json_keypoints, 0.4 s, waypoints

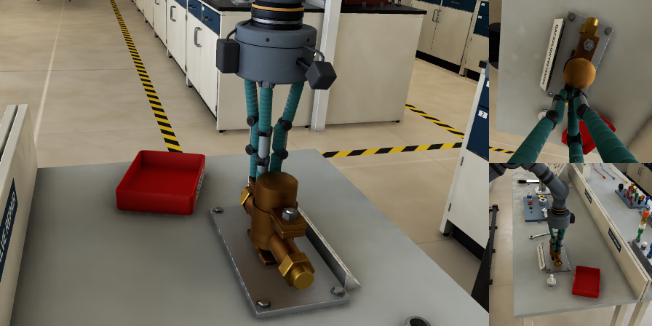R 620 74 101, 0 0 -100, 49 87 0, 16. Camera 837 646 396, -28 -86 -42, -96 29 6
{"arm": {"points": [619.7, 74.2, 221.4, 611.1, 58.4, 101.4, 628.6, 89.6, 101.4]}}

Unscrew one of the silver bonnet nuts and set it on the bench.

{"arm": {"points": [619.9, 74.3, 223.5, 607.6, 51.9, 103.5, 632.5, 96.3, 103.5]}}
